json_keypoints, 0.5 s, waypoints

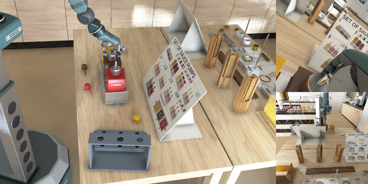R 243 -496 971, 8 2 -100, 21 -98 0, 29, tips 15 17 125, 15 76 125, 6 45 70. Base. Camera -873 -885 1723, 75 16 -64, 27 -96 7
{"arm": {"points": [233.2, -497.9, 1090.5, 237.9, -472.2, 970.9, 247.9, -519.8, 970.9], "thumb": [14.5, 16.7, 124.6], "index": [14.8, 75.8, 125.4], "middle": [6.5, 44.8, 69.6]}, "base": [0.0, 0.0, 0.000]}

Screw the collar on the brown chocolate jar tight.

{"arm": {"points": [233.4, -498.2, 1090.4, 239.2, -478.2, 970.8, 246.7, -514.2, 970.8], "thumb": [-7.0, 25.9, 123.9], "index": [36.5, 67.5, 125.1], "middle": [6.5, 44.8, 69.7]}, "base": [0.1, 0.0, 0.001]}
